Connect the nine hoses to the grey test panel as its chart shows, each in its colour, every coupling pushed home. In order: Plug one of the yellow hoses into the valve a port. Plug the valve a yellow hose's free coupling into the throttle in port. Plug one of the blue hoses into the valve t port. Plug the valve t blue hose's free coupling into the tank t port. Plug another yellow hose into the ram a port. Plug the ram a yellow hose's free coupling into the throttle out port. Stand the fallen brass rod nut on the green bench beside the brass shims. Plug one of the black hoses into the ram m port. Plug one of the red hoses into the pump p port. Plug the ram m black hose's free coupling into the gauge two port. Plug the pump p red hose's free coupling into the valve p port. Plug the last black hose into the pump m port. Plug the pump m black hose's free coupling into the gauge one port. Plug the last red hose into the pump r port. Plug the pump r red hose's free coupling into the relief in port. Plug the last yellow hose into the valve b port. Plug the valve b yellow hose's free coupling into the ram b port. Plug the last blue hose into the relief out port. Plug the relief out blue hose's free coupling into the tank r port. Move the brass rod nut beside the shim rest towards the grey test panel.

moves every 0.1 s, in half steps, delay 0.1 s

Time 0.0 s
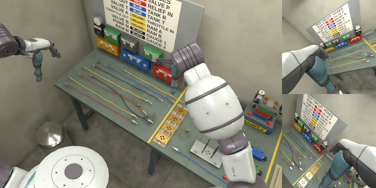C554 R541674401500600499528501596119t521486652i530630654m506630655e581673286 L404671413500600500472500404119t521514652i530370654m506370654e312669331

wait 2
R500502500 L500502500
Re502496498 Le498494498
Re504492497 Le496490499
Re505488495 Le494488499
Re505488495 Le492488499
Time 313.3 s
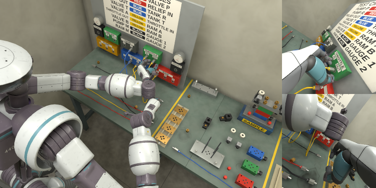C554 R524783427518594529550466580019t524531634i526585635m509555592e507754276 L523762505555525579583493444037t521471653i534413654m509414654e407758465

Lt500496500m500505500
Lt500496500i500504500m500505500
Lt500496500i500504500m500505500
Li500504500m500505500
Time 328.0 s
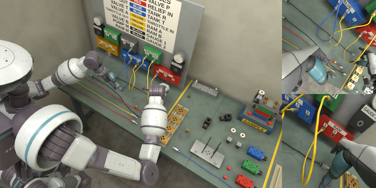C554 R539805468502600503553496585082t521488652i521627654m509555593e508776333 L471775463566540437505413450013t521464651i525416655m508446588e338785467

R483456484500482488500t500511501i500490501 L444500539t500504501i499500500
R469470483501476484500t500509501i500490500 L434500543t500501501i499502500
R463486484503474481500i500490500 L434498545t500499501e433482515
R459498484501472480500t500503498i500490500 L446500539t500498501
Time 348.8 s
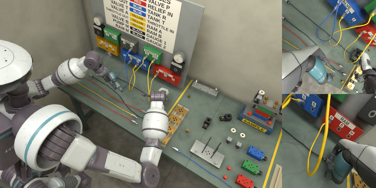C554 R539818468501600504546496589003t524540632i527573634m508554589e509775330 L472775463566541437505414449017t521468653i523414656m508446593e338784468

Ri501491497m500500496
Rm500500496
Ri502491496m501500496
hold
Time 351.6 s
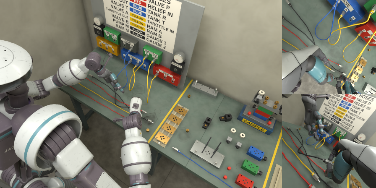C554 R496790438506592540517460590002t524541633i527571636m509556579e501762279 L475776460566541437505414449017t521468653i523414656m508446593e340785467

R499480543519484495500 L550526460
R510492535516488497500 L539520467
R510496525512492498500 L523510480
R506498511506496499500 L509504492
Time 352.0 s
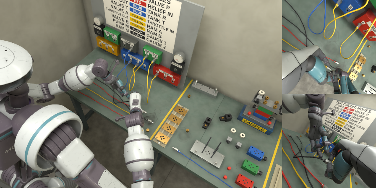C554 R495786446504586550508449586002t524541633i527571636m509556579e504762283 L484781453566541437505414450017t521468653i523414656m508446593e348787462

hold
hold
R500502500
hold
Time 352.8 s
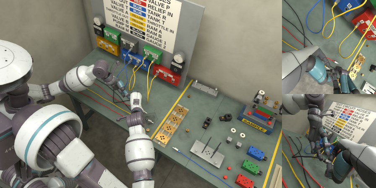C554 R496786447504585553506447585002t524541633i527571636m509556579e505762283 L486782452566539436502414450017t521468653i523414656m508446593e349788461

L519512491497504484500
L520514487
R500500500 L520510483499500496500
L512506488
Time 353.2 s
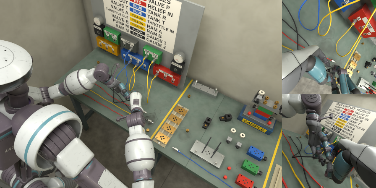C554 R496786447504585553506447585002t524541633i527571636m509556579e505762283 L490784449568532434494413451017t521468653i523414656m508446593e347791457

L503504495
hold
hold
Lt500497500i500505500
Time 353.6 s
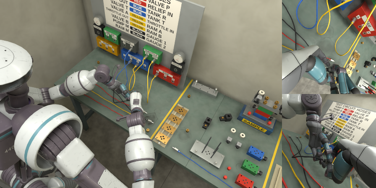C554 R496786447504585553506447585002t524541633i527571636m509556579e505762283 L491785448568532434493413451017t521468653i523414656m508446593e348791456

Lt500495500i500507500
Li500507500
Lt500496500i501507500
Lt500496500i501507500
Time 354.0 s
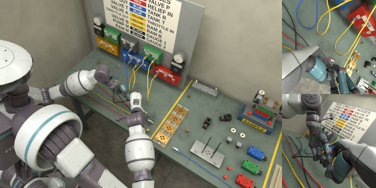C554 R496786447504585553506447585002t524541633i527571636m509556579e505762283 L491785448568532434494413451009t521463653i523421656m508446593e348791456

Lt500496500i501507500
Lt500496500
Lt500496500i500501499
Lt500496499i501508498m500500499
Lt501488496i503517494m500500497
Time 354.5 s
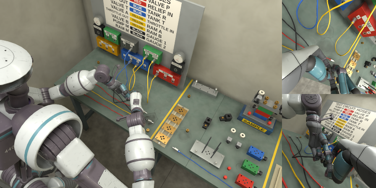C554 R496786447504585553506447585002t524541633i527571636m509556579e505762283 L491785448568532434494413451003t521460654i524426656m508446593e348791456

Lt502480493i504526491m500501496
Lt502478492i504527489m500500496
Lt503477492m500500496
Ri502490494 Lm500500496
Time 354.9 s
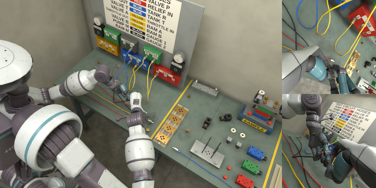C554 R496786447504585553506447585002t524541633i527571636m509556579e505762283 L491785448568532434494413451001t521458653i524428656m508446590e348791456

Lm500500496
Lt502478492m500500496
hold
Lm500500496
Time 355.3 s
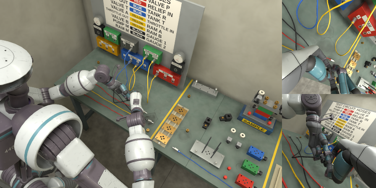C554 R496786447504585553506447585002t524541633i527571635m509556579e505762283 L491785448568532434494413451000t522458653i525428656m508446585e348791456

hold
L500498500
Lt503478492m500499498
hold
hold
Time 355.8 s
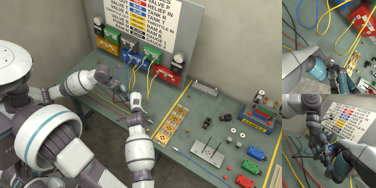C554 R496786447504585553506447585002t525541633i527571635m509556579e505762283 L491785448568532434494413451000t522458653i525428656m508446580e348791456

Rt500505498i501495497
Rt500500501i500499500
Rt500499500i500501500
L500498500
Rt500499500i500501500
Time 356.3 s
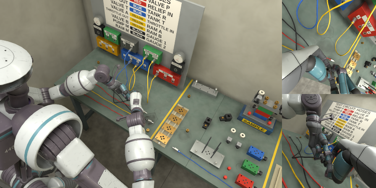C554 R496786447504585553506447585003t524541633i527572636m509556579e505762283 L491785448568532434494413451001t522458653i525428656m508445579e348791456

Rt501498500i500501500
Rt500494500i499505500m500500501
R504500499t500490501i498512499m500499506
R519494495t500490500i498515499m500498509
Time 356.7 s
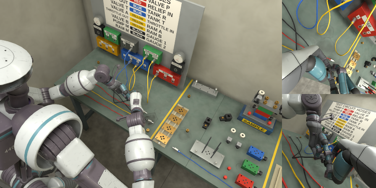C554 R496786447504585553506447585005t525539633i527574635m509556579e505762283 L491784448568532434494413451001t522458653i525428656m508445579e348791456

R541484489t500495500i499509500m500498509
R558466481t499500500i500502501m500500507
R567448473m500500505
R567440463498506500500t500501500i500498500
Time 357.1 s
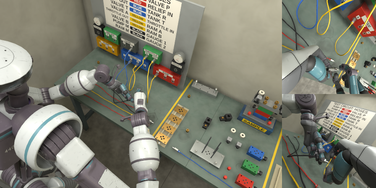C554 R504782445504585553506447585020t524530633i525587635m509554590e510753281 L491784448568532434494413451001t521458653i525429656m508445579e348791456

R562446456496514501500 L500496500
R545470452494524503500 L500476498500496500500
R531494453492534503500 L500450498500490502500e516492512
R523508454492538501500 L499422496500484502500t505478492m500499500e531486517
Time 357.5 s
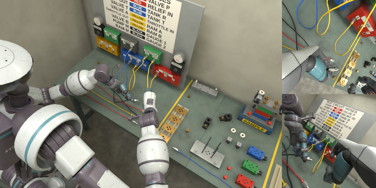C554 R516772437507586551512449585019t524531633i525586635m509554592e514740272 L491784448568532435494413451001t521458653i525429656m508445579e349791456

R521510454492538501500 L501400496500480502500
R521512456492538501500 L505392495501478504500e555466538
R520512458492536501500 L514392498501476504500e559442563
R515510467492528501500 L534404509501470504500e567426574
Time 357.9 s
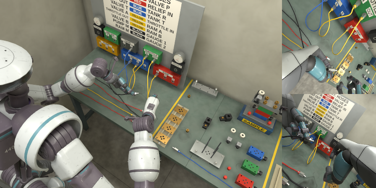C554 R522774426518589542538454580019t524531633i525585635m509554592e500756269 L492763448577533446503413450001t521458653i525429656m508444579e357787461

R509508478494520501500 L556422519501466506500e585432549
R506504489 L577450528501464506500e598450515
L595474533501464506500e600464492
L601490536501464504500e596468482
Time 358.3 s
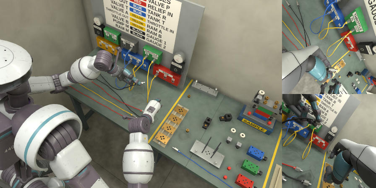C554 R525775421523591535550458575019t524531633i525585635m509554592e493762269 L503746453587537466518414452001t521458653i525429656m508444579e374773472

L601496538503464504500e592464477
L599504539503462504500e589462474
L597512539503462504500e582456481
L588540532503462506500e574482456
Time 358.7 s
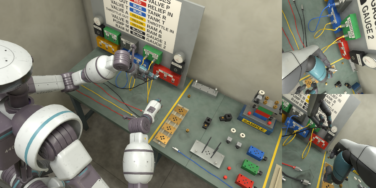C554 R525775421523591535550458575019t524531633i525585635m509554592e494762269 L525745462591540490532415458001t521458653i526429656m508444579e394766468

L575562528503464504500e567518414
L551590512501470504500e542548394
L525606502502474502500e516558398
L510612500502478502500t506477492e501560405
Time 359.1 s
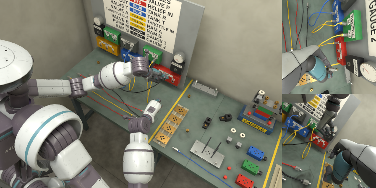C554 R525775421523591535550458576019t524531633i525585635m509554592e494762269 L541757469589543512545417467001t522458653i526429656m508444579e408767453

L507612503502480502500e496552414
R500500500500502500500 L514602514502484502500e501534431
L523588527500488502500e508514452
R500502500500500500500 L531568542500492502500
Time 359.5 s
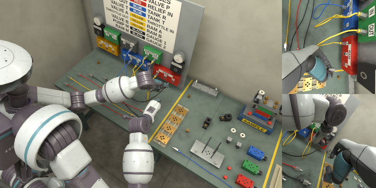C554 R525775421524591535551458575019t524531633i525585635m509554592e493763270 L543779471586544525550418472001t522458653i526429656m508444579e409776436

L534548549
L532530548500498500500
L524518539e517478518
L514510522
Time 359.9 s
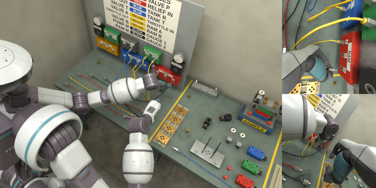C554 R525775421524591535551458575019t524531633i525585635m509554592e493763270 L550790480585545528552418474001t522458653i526429656m508444579e413773435

hold
R500498500
hold
hold
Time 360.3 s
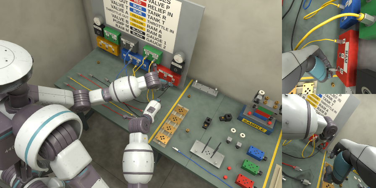C554 R525775421524591535551458575019t524531633i525585635m509554592e493763270 L552791483585545528552418474001t522458653i526429656m508444579e415771437

hold
L500502500
L498502500
L498502500
hold
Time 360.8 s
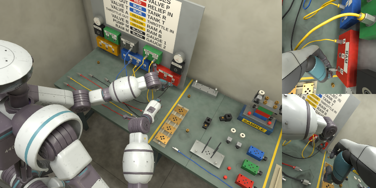C554 R525775421524591535551458575019t524531633i525585635m509554592e493763270 L552791483585545528552418474001t522458653i526429656m508444579e414771437

hold
L502500502498500500500
L505502505494498503500
L508502509495498505500
L508500509495498505500e516478512
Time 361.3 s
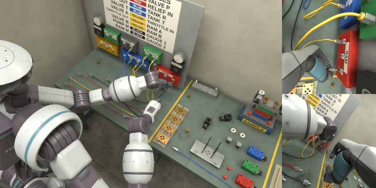C554 R525775421524591535551458575019t524531633i525585635m509554592e493763270 L552792484584546528552418476001t522458653i526429656m508444579e415771437

L508500509494498503500
L505500507
L503502506
L505498507
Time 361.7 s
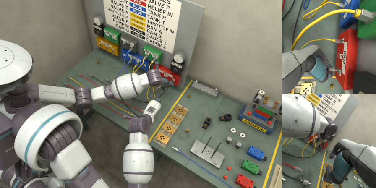C554 R525775421524591535551458575019t524531633i525585635m509554592e493763270 L553792486583549528555419480001t522458653i526429656m508444579e418767438

L505498507
L505500507
L506500509
L508500511e504488512
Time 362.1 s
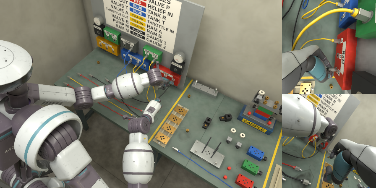C554 R525775420524591535551458575019t524531633i525585635m509554592e493763270 L554792487583549527555419480001t522458653i525429656m508444579e419766438

L500502500t507477492i503525490e500500500
L497500496e499506494
hold
hold
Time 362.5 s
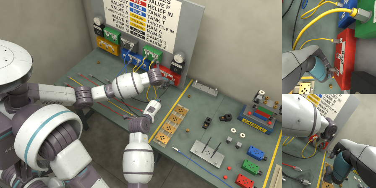C554 R525775421524591535551458575019t524531633i525585635m509554592e493763270 L554792487583549527554419480002t522458653i524429656m508444579e419766439

hold
hold
hold
Rt500499503i500503504m500500503
Rt500491512i500513514m499503519
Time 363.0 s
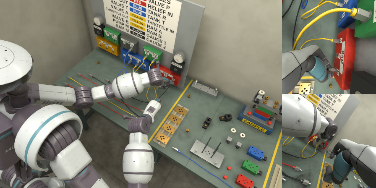C554 R525775421524591535551458575019t524531633i525586635m509554593e493763270 L554792487583549528554419479002t523459653i524429656m508444579e419766439

Rt501474520i501530519m498519544
Rt499463515i504533513m499557555
Rt499468506i507524504m501570539
Rt497482499i507510500m502550515
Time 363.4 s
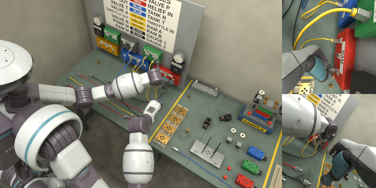C554 R525775421524591535551458575085t524499654i527620655m507590649e493763270 L554792487583549528554419479002t523459653i524429656m508444579e419766439

Rt498492498i505507499m502526501
hold
hold
Rt500499500
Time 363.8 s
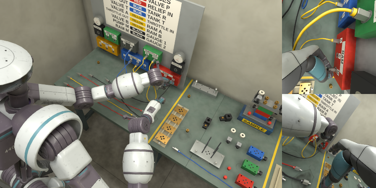C554 R525775421524591535551458575119t522487652i534630654m509630654e493763270 L554792487583549528554419479002t523459653i525429656m508444579e419766439

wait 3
Lt505477492
hold
Rt500509502i500494501m500496500 L498500500t502488497i502513496
Rt500512501i500491501m500492500 Lt501500500i500501500
Rt500514501i500489500m500490500 Lt500501500i500499500
Rt500512500i500490500m500489500
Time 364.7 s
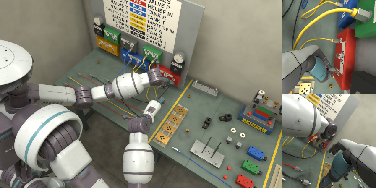C554 R525775421524591535551458575111t522494653i534623655m509626654e493763270 L554792487583549527554419479003t522460653i525428656m508444579e419766439

Rt500511500i500490500m500489500 Lt501500500i500500499
Rt500511500i500490500m500489500 Lt501501500i500499500
R500500502502502502500t500511500i500490500m500490500 L489492496t500505499i499495499m500500501
R503500506507508505500t500511500i500490500m500490500 L472482490t499509500i498489499m500499504e477518510
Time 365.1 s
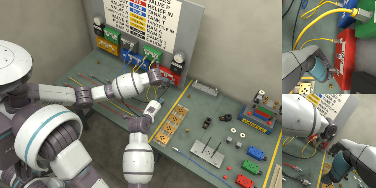C554 R525775421524591535551458575082t522508653i534610655m509612654e493763270 L554792487583549527555419480006t523461653i524426656m508444579e419766439

R506500509512514510500t500510500i500489500m500489500 L452472481500508500500i498488498m500501508e454530528
R508500515519518515500t500509500i500489500m500489500 L434466470500518498500t499504501i499494500m500501505e426534556
R511500518521522517500t500508500i500489500m500489500 L426468457499528496500t500499500i500499500m500501508e407530580
R511500518521524517500t500508500i500494500m500489500 L427472449499536494500t500498500e402514595
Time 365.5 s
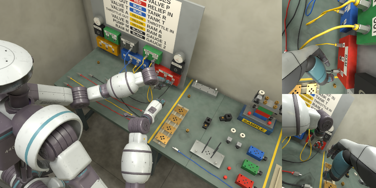C554 R526775423520589541560456567056t522521653i534597655m509598654e487771273 L545787482585548523553418476019t522469653i523415654m509445585e409772444

R511500518521524517500t500502500i500495500m500495500 L429474447499540494500i500502500m500501505e407516574
R511500518523524519500t500502500i500496500m500496500 L425472451497540494500m500500502
R511502518523526519500t500500499i500499500m500499500 L417474463497540496500m500500502
R511500518521526517500t500507499i500497499m500496499 L406470483499536496500e403520540
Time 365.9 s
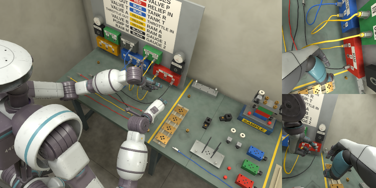C554 R528775427516585550575456550042t522527653i533589655m509589654e475785283 L532781472589545503543417465016t522468653i523416655m509446591e390777458

R509502519521524517500t500502500i500499500m500499500 L397472504499532494500e396514545
R509502521521524517500t500503500i500497500m500499500 L394476523497528496500e394508545
R509502521521524519500t500508498i500495499m500496499 L396480531497524496500e396502543
R511500520521524519500t500499500i500501500m500500501 L398476533499522496500
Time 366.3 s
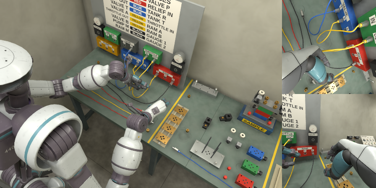C554 R530775432515577562589462526036t522530653i533586655m509587654e461797296 L509775469589542480530415457016t522468653i523417655m509446593e369780467

R511504517521522517500m500501501 L404478532500522498500
R508502515519518515500i500503501 L415482528500520498500
R506502511514514514500m500501500 L433486523500514498500
R505500507508512509500 L454490516500510498500e450490516
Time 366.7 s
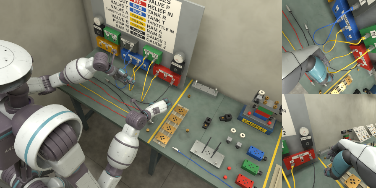C554 R532775436515569571596473506036t522530653i533587655m509586655e449804310 L488770474586540467521414453016t522468653i523417655m509446593e348779473

R503500506505508505500 L473494508
L490498504500504500500
hold
hold
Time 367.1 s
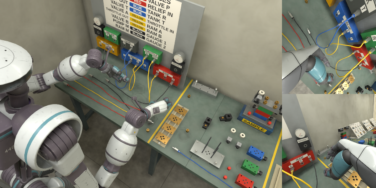C554 R533775438516567573597478499037t522529653i533587655m509587655e445806316 L481769476584539463519414452016t522468653i523417655m509446593e341778475

hold
R500500500
Re505498495 L496498501
R503502504502502502500e508498497 L485498505498502500500
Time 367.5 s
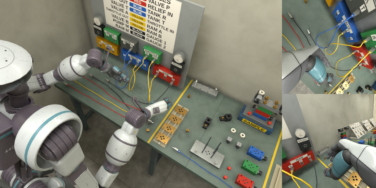C554 R533775437516567573597478499037t522529653i533587655m509587655e445806316 L482769476584539462518414452016t522468653i523417655m509446593e341778475

R505502505507506505500e506498501 L469496509498504498500
R504502510510510511500e509500505 L452492516498508498500
R504500514512514512500e513498508 L436486520500512498500
R507500517517516516500e505502519 L419482527500518498500
